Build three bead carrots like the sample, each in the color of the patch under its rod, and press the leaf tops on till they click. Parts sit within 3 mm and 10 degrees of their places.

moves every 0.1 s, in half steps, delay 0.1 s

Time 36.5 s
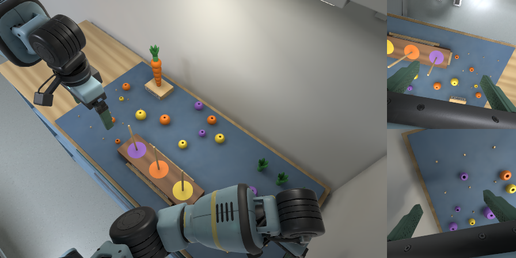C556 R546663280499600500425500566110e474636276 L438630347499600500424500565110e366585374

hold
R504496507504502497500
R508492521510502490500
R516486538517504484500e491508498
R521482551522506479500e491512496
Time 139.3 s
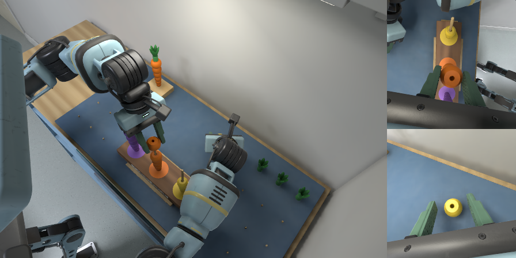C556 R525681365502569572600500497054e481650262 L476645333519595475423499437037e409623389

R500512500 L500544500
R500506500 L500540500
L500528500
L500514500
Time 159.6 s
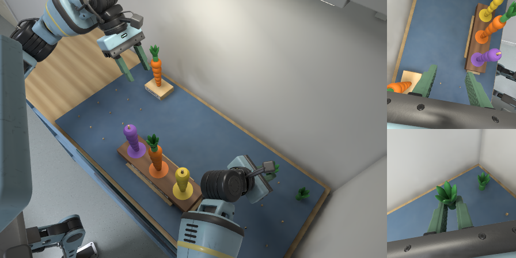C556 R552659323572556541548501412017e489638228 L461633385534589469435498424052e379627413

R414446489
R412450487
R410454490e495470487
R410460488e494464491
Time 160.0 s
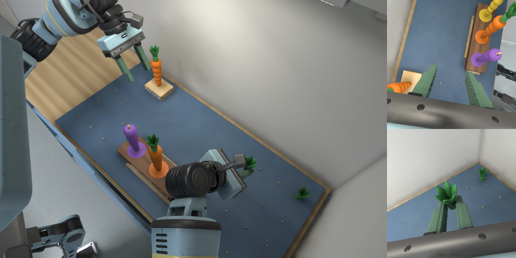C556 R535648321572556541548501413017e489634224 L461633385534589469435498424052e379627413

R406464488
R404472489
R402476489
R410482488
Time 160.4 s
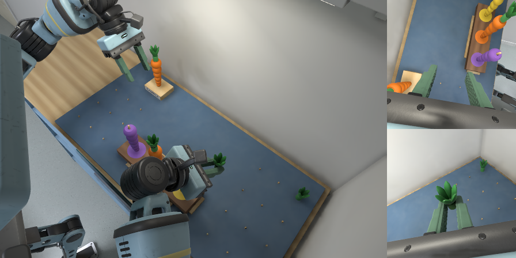C556 R515641318572556541548502413017e487627223 L461633385534589469435498424052e379627413

R425486491
R450492494e496482509
R479496498
hold
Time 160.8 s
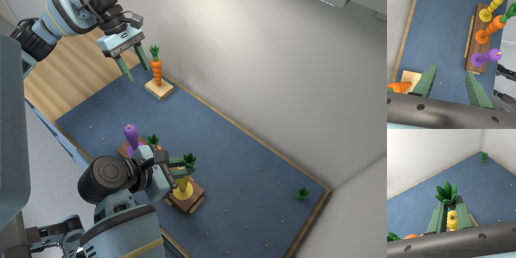C556 R498637316572557541548501413017e487623225 L461633385534589469435498424052e379627413

hold
hold
R488506502
R478512502
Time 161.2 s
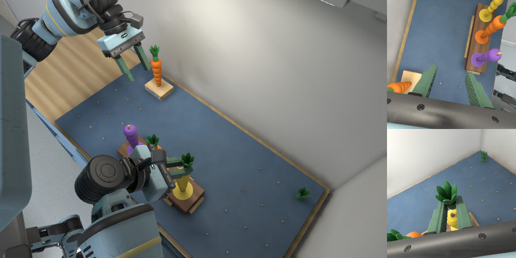C556 R498637316571557541548502412017e487623225 L461633385534589469435498424052e379627413

R484516501
R496518499
R502520498
R500520500
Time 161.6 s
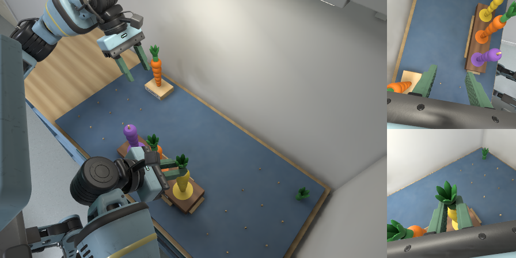C556 R495640317571557541548502413017e487624226 L461633385534589469435498424052e379627413

R500522500
R500522500
R500518500
R500524500
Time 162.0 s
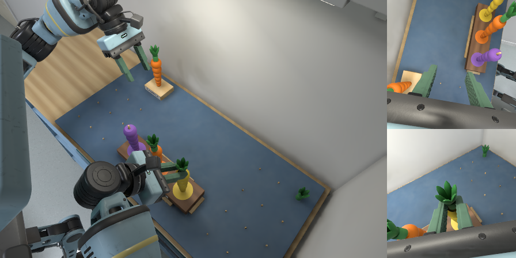C556 R495644317572556541548502412017e487627226 L461633385534589469435498424052e379627413

R500524500
R500522500
R500510500
R500498500
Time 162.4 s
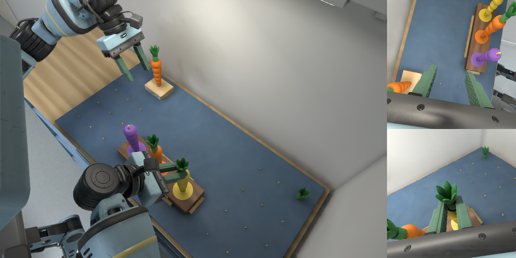C556 R495644317573554541548502412017e487627226 L461633385534589469435498424052e379627413

R500496500
hold
hold
hold
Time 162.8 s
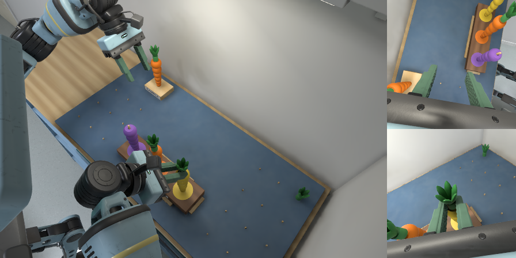C556 R495644317571557540548502412017e487626226 L461633385534589469435498424052e379627413

R500494500500500500534
hold
hold
hold
hold
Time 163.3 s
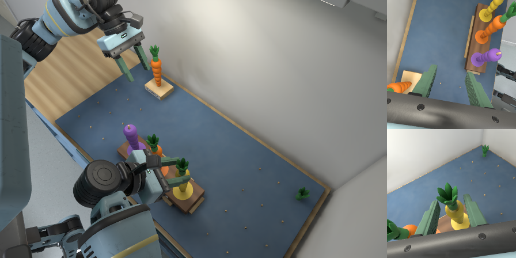C556 R495643317571557540548502412050e487626226 L461633385534589469435498424052e379627413

R500502500
R491494494e498488492
R473480485500498500500
R452462475
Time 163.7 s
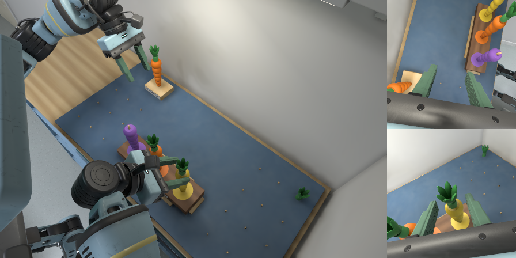C556 R493642316571557541549502413051e487625226 L461633385534589469435498424052e379627413

R434448464500496500500
R456442466
R511440475500496500500
R561450488
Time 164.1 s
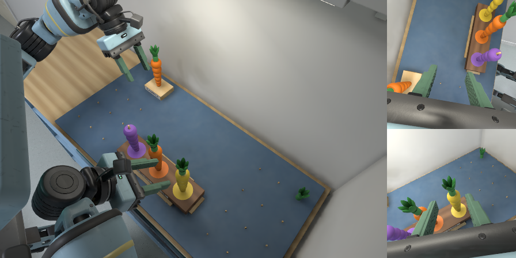C556 R484631309570557543551502414051e485619223 L461633385534589469435498424052e379627413

R589464498500496500500e497504464
R603478506
R606488509500496500500
R606502509500496500500
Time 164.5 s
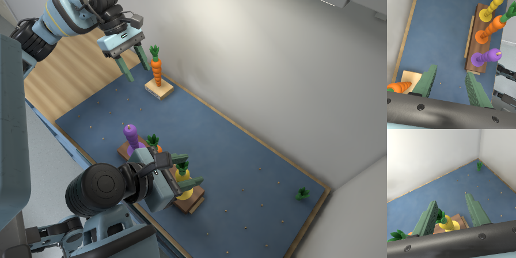C556 R504623309569557544553502415051e485619216 L461633385534589469435498424052e379627413

R606514507500496498500
R606526507500496498500
R602536508502496500500e506526499
R598542509502496500500
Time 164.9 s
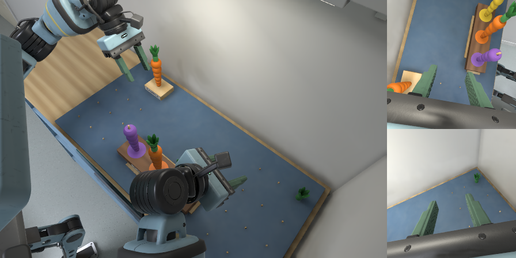C556 R527627310568557546556501417051e486626215 L461633385534589469435498424052e379627413

R598544509502496498500
R596550509500496498500
R596550509500496500500
R595550507
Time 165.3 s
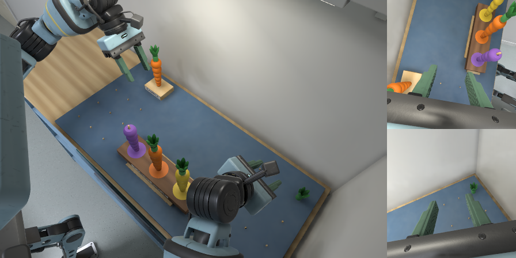C556 R548637312566557548558501419051e488632217 L461633385534589469435498424052e379627413

R593550508502496498500
R592554510500496498500
R589560508500496500500
R579570508
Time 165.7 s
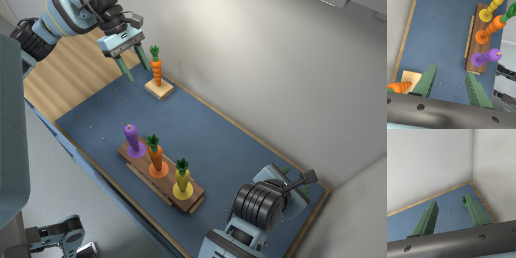C556 R572650313565557550561501420051e489638228 L461633385534589469435498424052e379627413

R567582507502496498500
R546584507
R525576503500498498500
R509552502500498500500
